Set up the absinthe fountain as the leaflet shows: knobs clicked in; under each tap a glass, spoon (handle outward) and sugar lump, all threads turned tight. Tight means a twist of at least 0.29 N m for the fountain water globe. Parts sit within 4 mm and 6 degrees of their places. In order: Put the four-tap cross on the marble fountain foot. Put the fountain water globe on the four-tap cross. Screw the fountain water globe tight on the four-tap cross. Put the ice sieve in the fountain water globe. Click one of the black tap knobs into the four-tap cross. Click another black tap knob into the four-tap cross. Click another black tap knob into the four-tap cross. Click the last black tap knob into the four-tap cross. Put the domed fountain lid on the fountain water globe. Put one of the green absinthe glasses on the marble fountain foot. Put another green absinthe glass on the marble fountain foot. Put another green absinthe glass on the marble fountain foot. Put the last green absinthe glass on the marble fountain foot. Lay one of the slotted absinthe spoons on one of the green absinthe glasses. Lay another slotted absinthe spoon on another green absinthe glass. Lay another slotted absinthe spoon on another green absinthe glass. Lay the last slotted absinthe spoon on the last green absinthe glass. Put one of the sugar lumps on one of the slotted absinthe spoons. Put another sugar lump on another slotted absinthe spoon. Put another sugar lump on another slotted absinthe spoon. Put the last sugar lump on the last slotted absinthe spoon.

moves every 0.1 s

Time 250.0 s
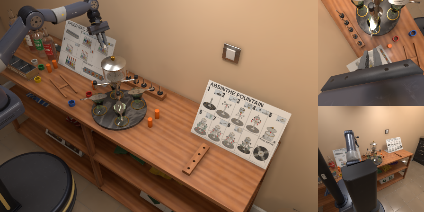C545 R425753624524592468421500439015e350687584

B499483500
B500491500
hold
hold
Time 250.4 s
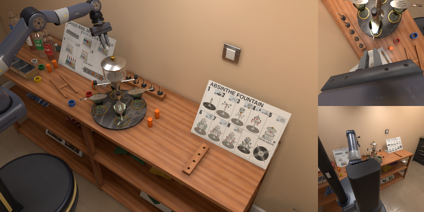C545 R428753622524592468421500439015e354687581

hold
hold
R504511488499505499500
R508523477497511498500
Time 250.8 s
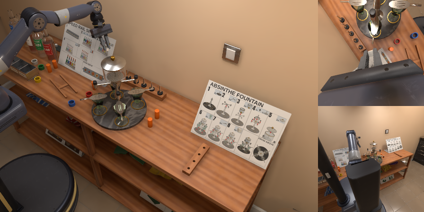C545 R429757619524591465418500443015e355687581

R511533468495515497500
R513537463494517496500
R513540460494518497500
R512538463495517498500
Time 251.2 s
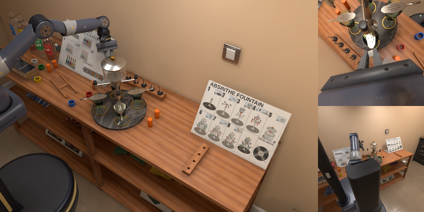C545 R434773603517586453406500466015e362695580

R510532469495513498500
R507525476496509498500
R504516484498505499500
R502509490
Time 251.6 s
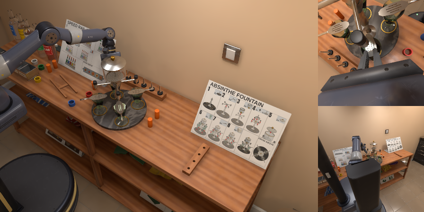C545 R438783594512584447403500478015e367704578

R500504495
R500502497
hold
R499500499
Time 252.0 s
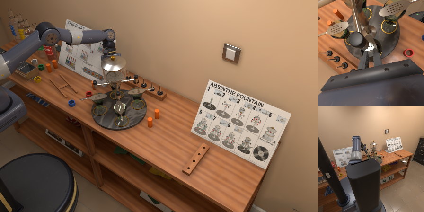C545 R438785593512584447403500477015e368704577

hold
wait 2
R501499497500501500500
R502500494
R502503492500501500500
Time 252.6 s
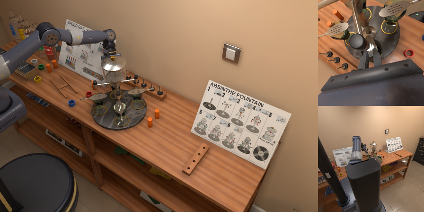C545 R438785592512584447402500478015e368704577

R501504493500501499500
R501504496
R500503498
hold
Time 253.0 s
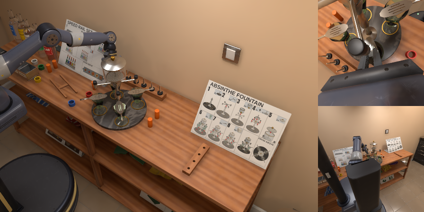C545 R439787590512584447402501479015e369705576

R499500499500500500512
hold
hold
hold
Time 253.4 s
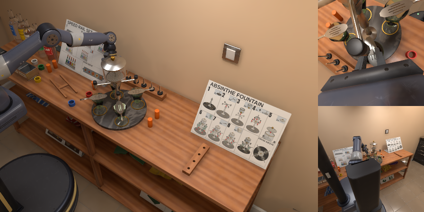C545 R439787590512584446402501479027e369705576

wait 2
R498492504
R497485509
R495479516501499500500
R491476521502497501503
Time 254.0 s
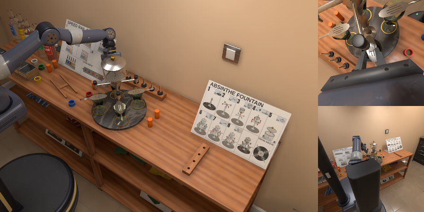C545 R438782594512584447402501479027e367703577

R486473528503495501500
R481473535505492501503
R476474542506489502500
R474475543507488502500
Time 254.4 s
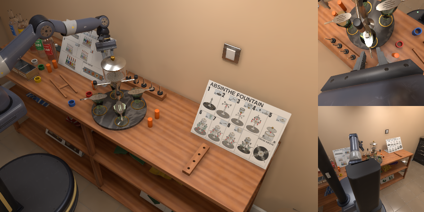C545 R430770609516587454406500467033e360696581

R474477541507488503500
R478481534506490503503
R484487525504493502500
R490491515502495501500
